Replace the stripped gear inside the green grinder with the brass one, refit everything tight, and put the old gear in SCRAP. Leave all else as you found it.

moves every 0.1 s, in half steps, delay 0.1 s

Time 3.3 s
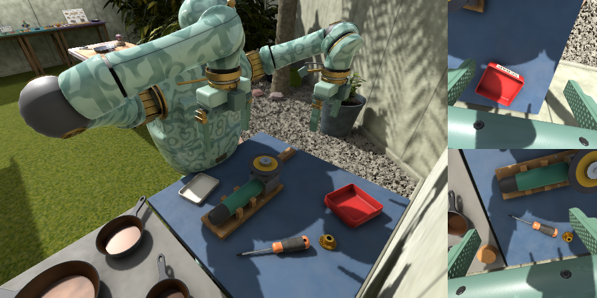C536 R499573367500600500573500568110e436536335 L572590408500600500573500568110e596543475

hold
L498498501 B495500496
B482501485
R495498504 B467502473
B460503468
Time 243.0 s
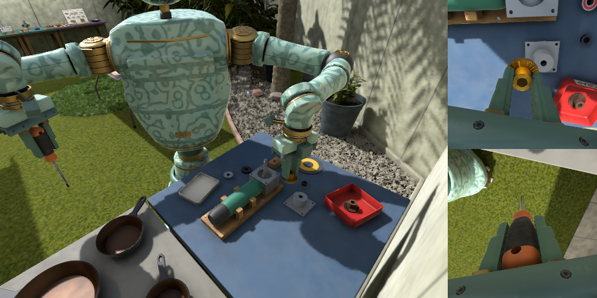C536 R385581371498600500461500408030e330546411 L541612378500600499588500548021e584556436

L475474537503490501500
L485488518
L494496507
hold
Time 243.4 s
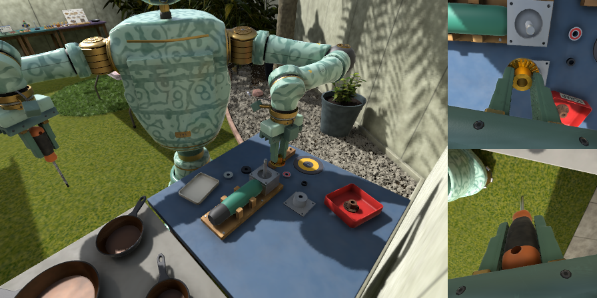C536 R385581371498600500461500408030e330546411 L535606387500600500584500554021e585553438

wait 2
L497498499 B500500501
L496498495 B500500503
L493500494498502501500 B500500505
L492500495498504501500 B500500507
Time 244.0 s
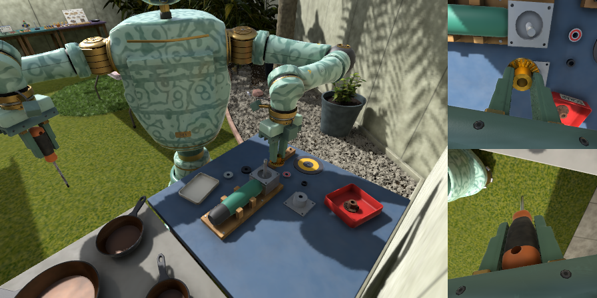C536 R386581370498600500462500408030e330546411 L534606387500600500584500555021e585553438

L489498493500504500500 B500500508
L488498490500504500500 B500500509
L485498488500504500500 B500500511
L484498487500504500500 B500501513
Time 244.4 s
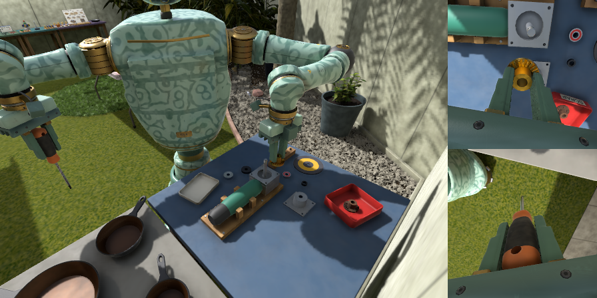C536 R388581369498600500464500407030e331546408 L534606387500600500584500554021e585554438

L482498485500506500500 B500501514
L481500484500506500500 B500500515
L479500482500506500500 B500500516
L474498482498508501500 B500500517
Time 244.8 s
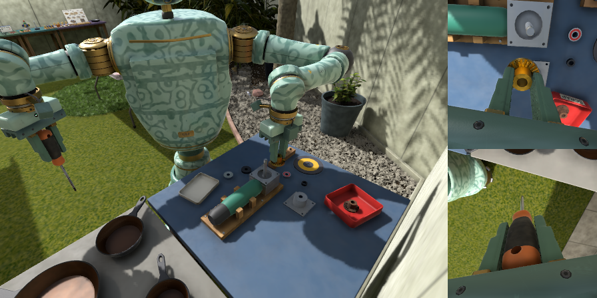C536 R393581366498600500468499405030e335546403 L535606387500600500584500554021e584554439

L475498479498508501500 B500500519
L475498479500508500500 B500501520
L473498478500508500500 B500501520
L472498476500508500500 B500500521
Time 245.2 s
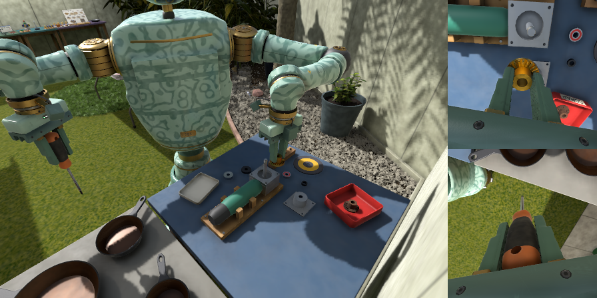C536 R400581363498600500473500404030e339546396 L535606387500600500584500554021e583555440

L470498477499508498500 B500500522
L468498476497510499500 B500501523
L469500475498510501500 B500501523
L469500475501508502500 B500500524
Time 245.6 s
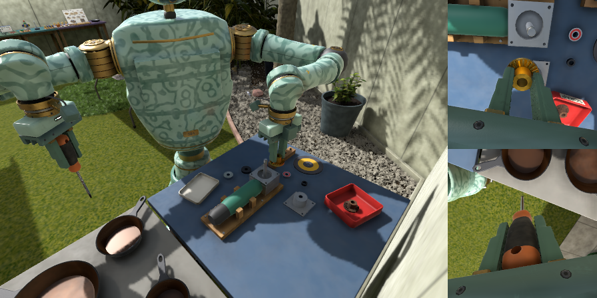C536 R409581359498600500481500402030e347546387 L534606387501600500584500554021e581556442

L469498475500508500500 B500500523
L467498474498510501500 B500500523
L468498476498510501500 B500501524
L469498475500510500500 B500501525
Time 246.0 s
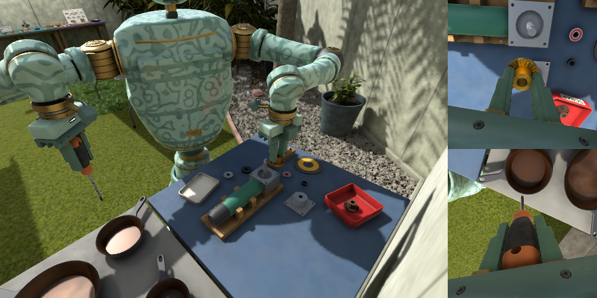C536 R416581357498600500487500401030e352546381 L534606387500600500584500554021e580556443

L469498475500510500500 B501500524
L467498474500510500500e476508469 B501500523
L467498474500510500500e474510469 B500501523
L470498477498508501500 B500501523
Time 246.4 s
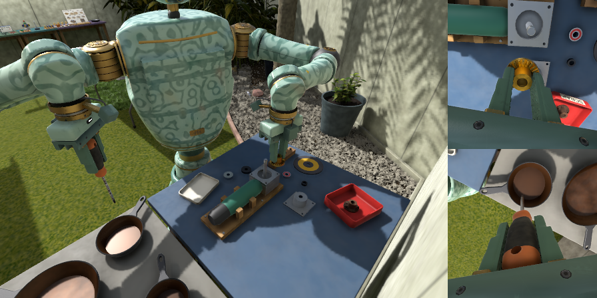C536 R426581354498600500494500400030e360546374 L535606387500600500584500554021e577557445

L473498478497508499500 B500500522
L473500478500508500500 B500500521
L470498477500508500500 B500500520
L473498480500508500500 B500501520
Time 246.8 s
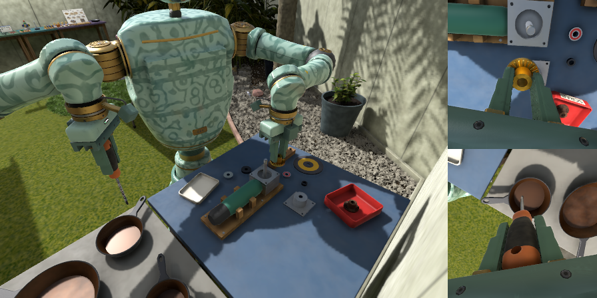C536 R435581353498600499501499400030e367546368 L535606387500600500584500555021e574558447

L476498481500508500500 B500501519
L477498483498508501500 B500500518
L479498482498506501500 B500500516
L479498482500506500500 B500500515
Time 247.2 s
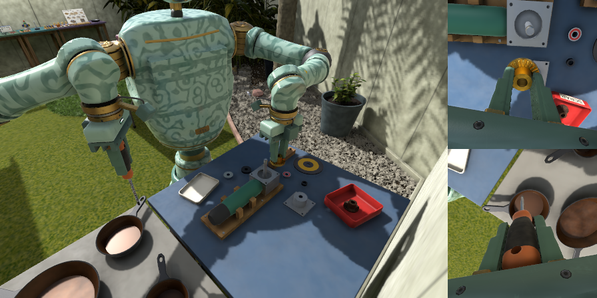C536 R443581352498600499507499400030e374546363 L535606387500600500584500554021e572558449

L482498485 B500500514
L485498488500504500500 B500501513
L485498488500506500500 B500501511
L488498490 B500500510
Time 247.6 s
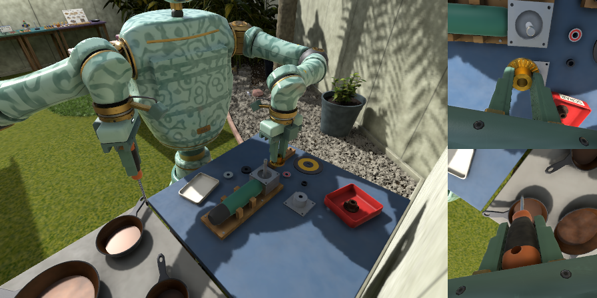C536 R448581352498600499512500401030e380546360 L535606387500600500584500555021e570557450

L488498492497502499500 B500500508
L489498493497502499500 B500500506
L492500496500502500500 B500500505
B500500504
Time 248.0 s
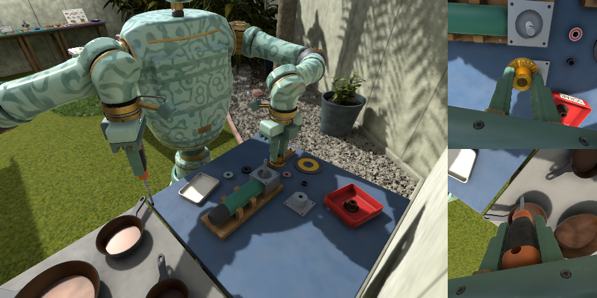C536 R451581352498600499514500401030e383546358 L535606387501600499584500555021e569557451

L497498499
L497498499500502500500
hold
hold
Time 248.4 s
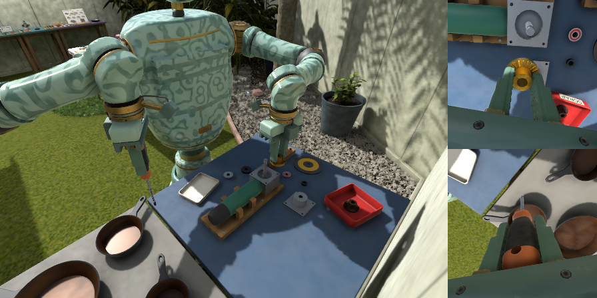C536 R452581352498600499515500401030e383546358 L535606387500600500584500555021e568557451

L501498502
hold
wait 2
L492500512500494500500
L482504526500488500500
